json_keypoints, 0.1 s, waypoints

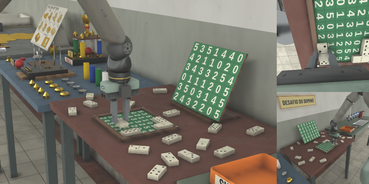R 510 -63 49, 0 0 -100, 100 1 0, 27. Base. Camera -6 -1122 475, 46 84 -28, 88 -48 0
{"arm": {"points": [509.7, -63.2, 169.0, 486.3, -63.2, 49.0, 533.2, -62.9, 49.0]}, "base": [0.0, 0.0, 0.000]}

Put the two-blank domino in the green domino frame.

{"arm": {"points": [509.9, -63.3, 155.0, 499.7, -63.0, 35.0, 519.7, -63.1, 35.0]}, "base": [0.0, 0.6, 0.000]}
